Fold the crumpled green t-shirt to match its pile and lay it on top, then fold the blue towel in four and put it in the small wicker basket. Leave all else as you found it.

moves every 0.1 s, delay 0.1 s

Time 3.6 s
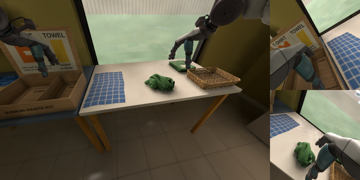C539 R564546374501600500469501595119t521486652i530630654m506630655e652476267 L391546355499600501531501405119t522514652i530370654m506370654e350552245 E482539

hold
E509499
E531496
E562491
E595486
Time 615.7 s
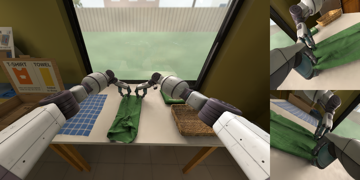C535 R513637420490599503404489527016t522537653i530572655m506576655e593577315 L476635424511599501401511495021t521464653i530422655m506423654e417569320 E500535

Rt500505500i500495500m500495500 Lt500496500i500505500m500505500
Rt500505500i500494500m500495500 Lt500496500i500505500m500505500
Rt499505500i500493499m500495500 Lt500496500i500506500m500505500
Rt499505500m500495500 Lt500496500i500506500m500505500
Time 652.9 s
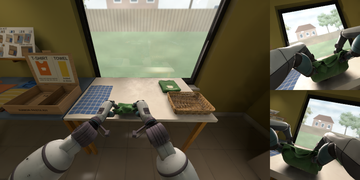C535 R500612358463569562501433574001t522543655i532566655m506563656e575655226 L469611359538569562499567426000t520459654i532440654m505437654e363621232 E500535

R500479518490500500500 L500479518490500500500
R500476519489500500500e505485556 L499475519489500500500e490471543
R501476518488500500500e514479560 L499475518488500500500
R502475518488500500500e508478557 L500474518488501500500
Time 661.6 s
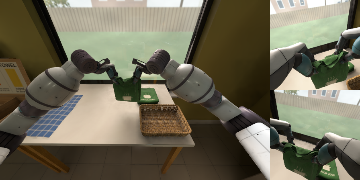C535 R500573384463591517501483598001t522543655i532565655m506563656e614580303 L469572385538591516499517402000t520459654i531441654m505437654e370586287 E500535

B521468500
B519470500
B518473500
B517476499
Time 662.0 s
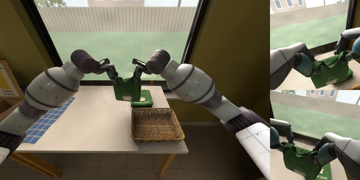C535 R500573384463591517501483598001t522543655i532565655m506563656e613580303 L469572385538591516499517402000t520459654i531441654m505437654e370586287 E500535

B515478499
B512481500
B510484500
B508487500
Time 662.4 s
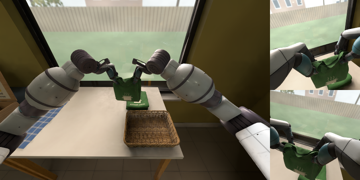C535 R500573384463591516501483598001t522543655i532565655m506563656e613580303 L469572385538591516499517402000t520459654i531441654m505437654e370586287 E500535

B506491500
B504495500
hold
hold
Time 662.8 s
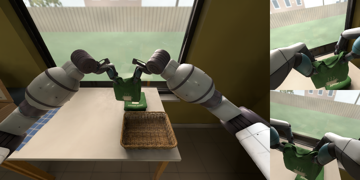C535 R500573384463591516501483598001t522543655i532565655m506563656e613580303 L469572385538591516499517402000t520459654i531441654m505437654e370586287 E500535

hold
hold
hold
hold
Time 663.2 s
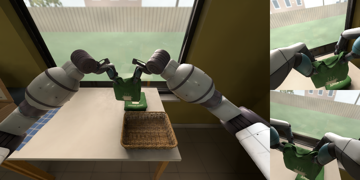C535 R500572384463591517501483598001t522543655i532565655m506563656e614580303 L469572385538591516499517402000t520459654i531441654m505437654e370586287 E500535

hold
hold
hold
hold
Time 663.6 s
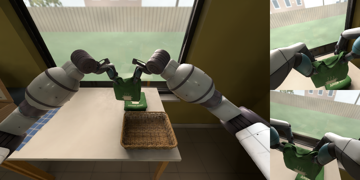C535 R500573384463591517501483598001t522543655i532565655m506563656e614580303 L469572385538591516499517402000t520459654i531441654m505437654e370586287 E500535

hold
hold
hold
R505501498499500500500 L505501498499500500500
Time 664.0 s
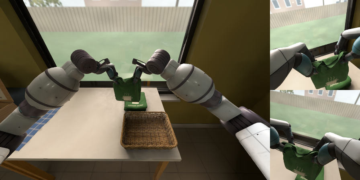C535 R500573384463591517501483598001t522543655i532565655m506563656e614580303 L469572385538591516499517402000t520459654i531441654m505437654e370586287 E500535

R511503497498499500500 L511503495498499500500
R517506496497499500500 L517506493497499500500
R521509494496498500500 L521508492496499500500
R520510494496498500500 L520510492496499501500
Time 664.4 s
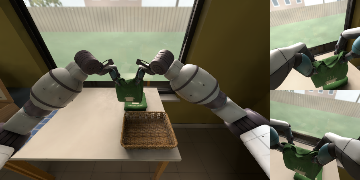C535 R507575382463592512500487599001t522543655i532565655m506563656e619580299 L475574382538592513500513401000t520459654i531441654m505437654e374588290 E500535

R518510495496498500500 L517511493496498501500
R514511496495499500500 L514512495496498500500
R511513497495499500500 L511513496495499500500
R508515498495499500500 L508515497495500500500
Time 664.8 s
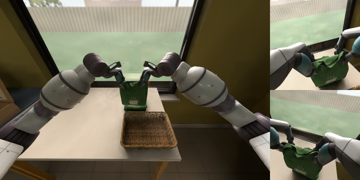C535 R513579380462592506498492600001t522543655i532565655m506563656e623581296 L481579379538592509503508400000t520460654i531441654m505437654e378589292 E500535

R507516498495500500500 L507516498495500500500
R506518498495500500500e505502495 L506518498495500500500
R505519499495500499500 L505518498495500500500
R504519500495500499500 L503518499496500500500
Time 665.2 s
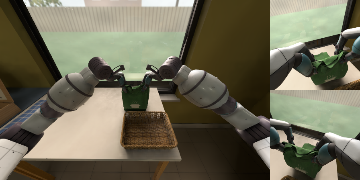C535 R516588379463593499497500600001t522543655i531565655m506563656e625583293 L484587378538593501503500400000t520460654i531441654m505437654e381593293 E500535

R503517501495500500500 L502517500495500500500
R501515503494500500500 L501516503494500500500e503500502
R500512507493500500500 L501513507493500500500
R500510515492500500500 L500510514492500500500
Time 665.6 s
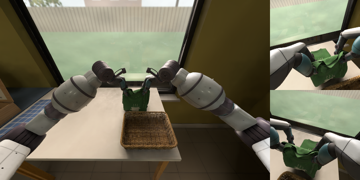C535 R517594379463592492497508600001t522543655i531565655m506563656e625584293 L485593379538592494503492400000t520460654i531441654m505437654e382594293 E500535

R500510521491500500500 L500510521491500500500
R500510526491500499500 L499510526491500500500
R499510527491500499500 L499510526491500499500
R499510524492500500500 L499510524492500499500
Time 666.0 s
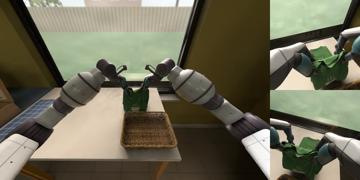C535 R516599389463590477497523597001t522543655i531565655m506563656e616583300 L485598388538590480503477403000t519460654i531441654m505437654e390591299 E500535

R500512521492501500500 L499512521492500499500
R500514520492501500500 L500513519492499499500
R500514520492501501500e483495512 L500515518492499499500
R499516518491501501500 L499516518492499499500
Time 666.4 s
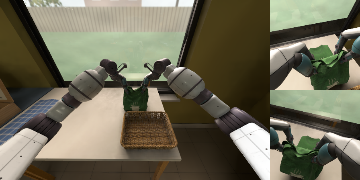C535 R516604398462586466497536593001t521543655i531565655m506563656e608582306 L485604397540586468502465407000t519460654i531441653m505437653e397590305 E500535

R500516518491501501500 L498516518491499499500
R500516516492501501500 L499516516492499499500
R500515515493501501500 L500516515492499499500
R500516514493501500500 L500515513493499498500
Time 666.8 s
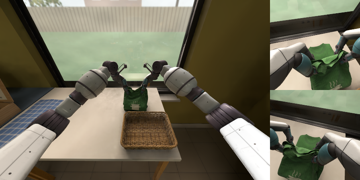C535 R516610404460581457497546589001t521543655i531565655m506563656e601581309 L484610403542581459503454411000t519460654i531442653m505437653e403589308 E500535

R500516513493501501500 L499515512493499498500
R500516512493501501500 L498516511493499499500
R500515511493501501500 L499515511494499499500
R499512508494501500500 L501512508495499499500
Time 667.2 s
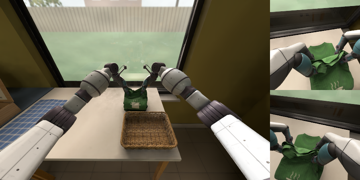C535 R516617409458574447497557582001t521543655i531565655m506563656e591580314 L484617408545574450502443418000t519460654i531442653m506437653e412587312 E500535

R500509505496501500500 L500508505496499499500
R500504502 L500504502
hold
hold
